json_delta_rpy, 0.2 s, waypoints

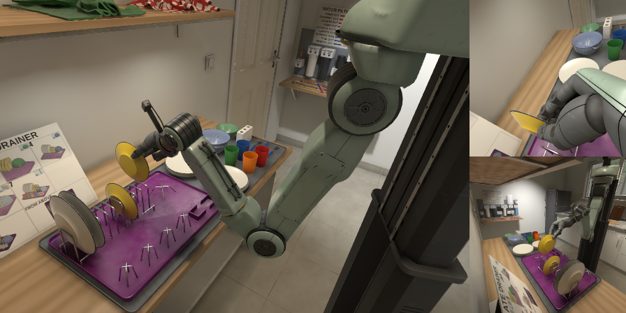R 603 -144 263, 79 4 -61, -15 -96 -25, 0, tips 19 48 149, 30 64 150, 9 65 149, -13 51 67. Base. Camera 243 544 726, 9 -85 -52, -98 -16 9

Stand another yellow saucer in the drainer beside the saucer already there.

{"arm": {"position": {"x": 1.3, "y": 2.6, "z": -1.0}, "rotation": {"roll": 0.2, "pitch": -0.5, "yaw": 0.0}, "thumb": {"thumb_x": 4.0, "thumb_y": 28.3, "thumb_z": -12.5}, "index": {"index_x": -3.4, "index_y": -15.5, "index_z": -6.1}, "middle": {"middle_x": -2.0, "middle_y": -11.9, "middle_z": -5.9}, "ring": {"ring_x": 0.0, "ring_y": -0.4, "ring_z": 0.2}}}
